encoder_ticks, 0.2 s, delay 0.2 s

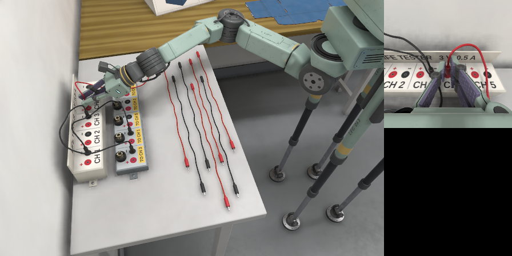R joints 49 95 -83 93 -131 51 54, 985 -10 95, 88 8 -46, 8 -100 0, 10. Torso joints 570. Base. Camera 728 667 772, -7 -61 -79, -99 12 0
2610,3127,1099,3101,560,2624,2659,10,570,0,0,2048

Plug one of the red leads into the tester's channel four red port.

2611,3126,1098,3102,564,2624,2658,5,570,0,0,2048
